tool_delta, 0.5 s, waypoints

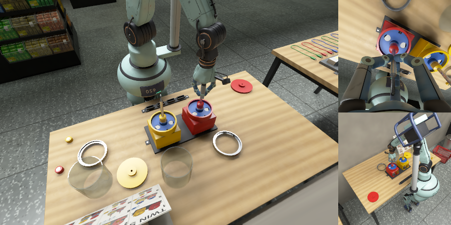R 128 496 528, 0 100 0, -95 0 -31, 4, tips 0 -12 144, 7 2 144, -7 8 143. Base. Camera 718, -2 76 65, 100 3 0

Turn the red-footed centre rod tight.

R495499499499500559523t501523485i467492474m521469473
